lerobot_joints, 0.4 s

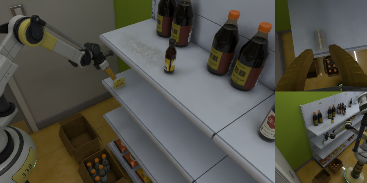R joints -69 62 139 -10 68 26, 337 689 1028, 29 28 -91, 71 -70 0, 42. Torso joints 353. Camera 697 -390 1946, -13 72 -68, 98 18 0
{"j1.pos": -69.3, "j2.pos": 62.1, "j3.pos": 138.9, "j4.pos": -10.4, "j5.pos": 68.4, "j6.pos": 26.1, "grip.pos": 38, "t1.pos": 353.2}

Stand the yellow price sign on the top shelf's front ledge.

{"j1.pos": -68.7, "j2.pos": 71.4, "j3.pos": 140.1, "j4.pos": -10.4, "j5.pos": 68.4, "j6.pos": 25.9, "grip.pos": 38, "t1.pos": 353.2}
